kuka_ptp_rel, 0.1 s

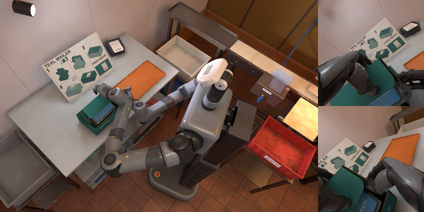R joints 18 14 -56 98 -41 -92 171, 567 -46 1004, 89 22 -39, 14 -97 -21, 3, tips 17 34 124, 24 53 125, 6 54 126, -13 47 121. L joints 63 50 -75 112 24 -60 76, 613 7 1063, 23 -7 -97, -93 29 -24, 64, tips 17 -5 124, 27 -85 124, 6 -85 124, -16 -85 121. Torso joints 753. Base. Camera 127 543 2156, 13 -48 -87, -91 -40 9

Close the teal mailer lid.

R: GRIP(0.1)
R: SET_thumb({thumb_x -1.4, thumb_y -4.0, thumb_z 1.0})
R: SET_index({index_x 0.0, index_y 1.6, index_z 0.5})
R: SET_middle({middle_x 0.0, middle_y 3.5, middle_z 1.5})
L: GRIP(61.4)
L: SET_thumb({thumb_x -0.3, thumb_y -1.6, thumb_z -0.1})
